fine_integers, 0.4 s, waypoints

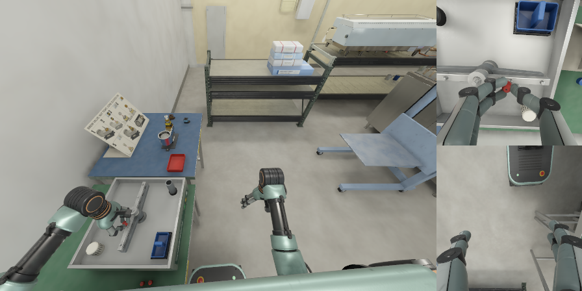R 395 -214 954, 0 0 -100, 0 100 0, 126, tips 0 -75 146, 12 74 147, -12 74 147. L 333 370 997, 0 -1 -100, -100 6 0, 4, tips 0 10 144, 12 -11 146, -12 -11 146. Base. Camera 131 -4 1661, 67 -5 -74, -7 -100 0
39538,-21363,95395,-1,-31396,15,12610,0,-7490,14558,1152,7365,14673,-1152,7365,14673,33329,37016,99662,21448,-22858,37,376,0,953,14422,1152,-1138,14596,-1152,-1129,14569,0,0,0

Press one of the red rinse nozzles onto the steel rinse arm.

39547,-21373,95387,0,-31392,8,12610,0,-7487,14559,1151,7360,14675,-1152,7360,14675,33087,36867,98785,21640,-23076,342,0,0,-502,13671,1151,-8,14096,-1152,36,14068,1,17,2
